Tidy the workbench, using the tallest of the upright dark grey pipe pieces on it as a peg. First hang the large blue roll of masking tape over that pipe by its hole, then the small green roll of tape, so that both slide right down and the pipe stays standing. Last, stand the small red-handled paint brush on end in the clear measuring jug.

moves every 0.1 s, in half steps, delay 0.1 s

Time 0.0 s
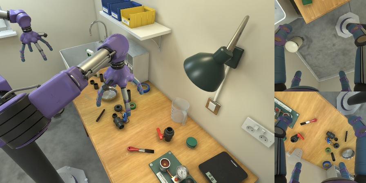C541 R480635404500600500463500593195t500390679i609500679m500609679r391500679 L307651548500600500578500437195t500610679i610500679m500390679r390500679

hold
R505504505502496498500
R515512515507490495500
R529520530512482490500
R541528543519474485500
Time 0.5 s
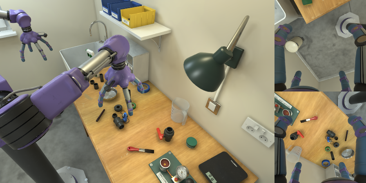C541 R482637406502600503458498591195t500390679i609500679m500609679r391500679 L307651547500600500578500437195t500610679i610500679m500390679r390500679

R552532555526466481500
R561536565532462480500
R566536570537462479500
R567534572541464478500
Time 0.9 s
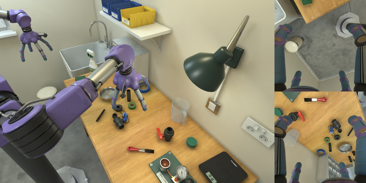C541 R494644419511596524436488576195t500390679i609500679m500609679r391500679 L307651547500600500578500437195t500610679i610500679m500390679r390500679

R570532571543466478500
R568534568545468478500
R563534563543472478500
R554534556539476477500
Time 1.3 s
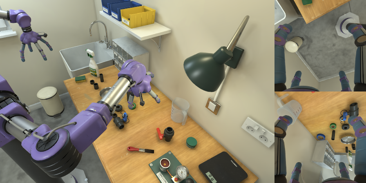C541 R508651434515582555417480552195t500390679i610500679m500609679r391500679 L307652548500600500578500437195t500610679i610500679m500390679r390500679

R547532550535480478500
R542530545533484478500
R537530540531488480500
R533528537528490481500
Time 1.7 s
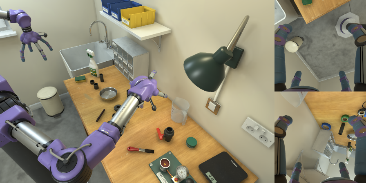C541 R517657444516564575408483534195t500390679i610500679m500609679r391500679 L307651547500600500578500437195t500610679i610500679m500390679r390500679

R533532541529492477500
R533540547534492472500
R531544549535496468500
R528546552535500466500
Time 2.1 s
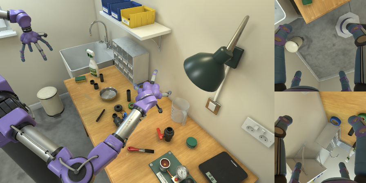C541 R524664453520542589403494524195t500390679i610500679m500609679r391500679 L307651547500600500578500437195t500610679i610500679m500390679r390500679

R526546554536504464500
R521542557534510462500
R519540559530516459500
R515536560526522462500
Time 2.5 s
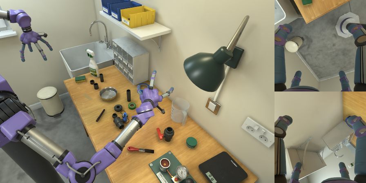C541 R529671465530513594405514528195t500390679i610500679m500609679r391500679 L307651547500600500578500437195t500610679i610500679m500390679r390500679

R513532560523528466500
R509526557516530469500
R508524551509530473500
R508518544506530479500
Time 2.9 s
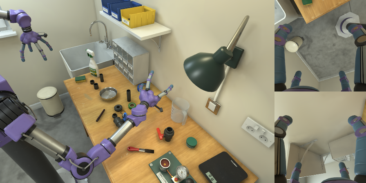C541 R533677478547491588418531548195t500390679i609500679m500609679r391500679 L307651547500600500578500437195t500610679i610500679m500390679r390500679

R506518540503528484500
R505514536500526488500
R506514534498524491500
R504512533497522493500
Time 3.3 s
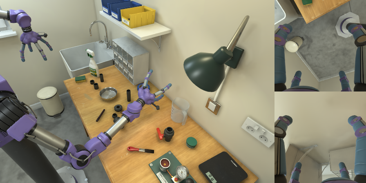C541 R535680485562484577433540563195t500390679i610500679m500609679r391500679 L307651547500600500578500437195t500610679i610500679m500390679r390500679

R504514533495522495500
R504512533493522496500
R502516539488522500500
R501518547485524503500
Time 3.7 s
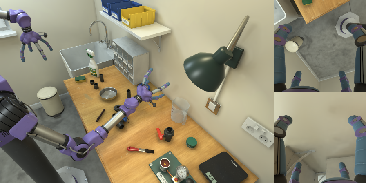C541 R536682492573484567445545570195t500390679i610500679m500609679r391500679 L307651547500600500578500437195t500610679i610500679m500390679r390500679

R499524559478526506500
R494526570472526509500
R490526580465524511500
R484530591458522518500
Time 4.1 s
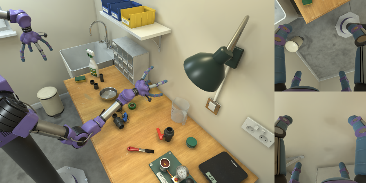C541 R536688505584498554456555571195t500390679i610500679m500609679r390500679 L307651547500600500578500437195t500610679i610500679m500390679r390500679

R479532596452516525500
R472528592449510529500
R468522581449504531500
R466518567451500533500
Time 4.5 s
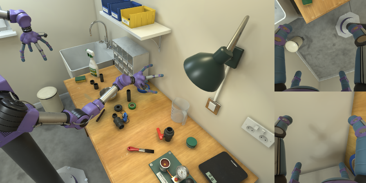C541 R531695524586529541451569553195t500390679i610500679m500609679r390500679 L307651547500600500578500437195t500610679i610500679m500390679r390500679

R470514549453500532500
R474508530460500529500
R480502517467500524500
R487500506476500518500
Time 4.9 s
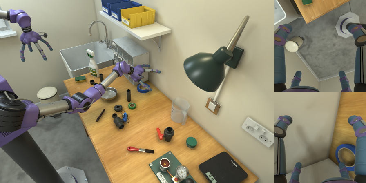C541 R525699532577557527437571531195t500390679i610500679m500609679r390500679 L307652548500600500578500437195t500610679i610500679m500390679r390500679

R490498500486500509500
R494500499493500505500
hold
hold
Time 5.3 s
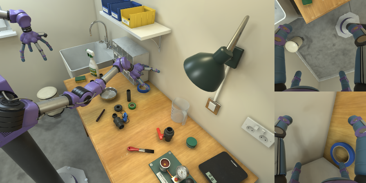C541 R523699533574564522432570524195t500390679i610500679m500609679r390500679 L307651547500600500578500437195t500610679i610500679m500390679r390500679

hold
R507516505502496498500
R514534511503492496500
R518546512501488496500
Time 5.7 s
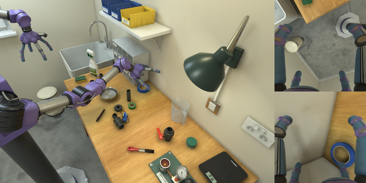C541 R524701534574564523432570523195t500390679i610500679m500609679r390500679 L307651547500600500578500437195t500610679i610500679m500390679r390500679

R516546511501488496500
R511540508503492496500
R506532503502496498500
R502526498
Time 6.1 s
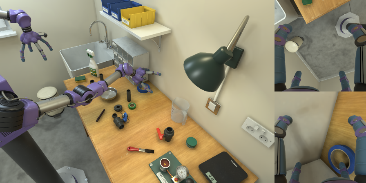C541 R526710536573562529433571519195t500390679i610500679m500609679r390500679 L307651547500600500578500437195t500610679i610500679m500390679r390500679

R503522494500498500500
R504514489498498500500
R506506479498496502500
R508500471498494502500
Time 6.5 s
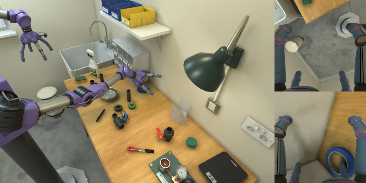C541 R527714534573562529432571518195t500390679i610500679m499609679r390500679 L307651547500600500578500437195t500610679i610500679m500390679r390500679

R509502465496492501500
R512500458496490499500
R514500450496490501500
R516502438494488501500
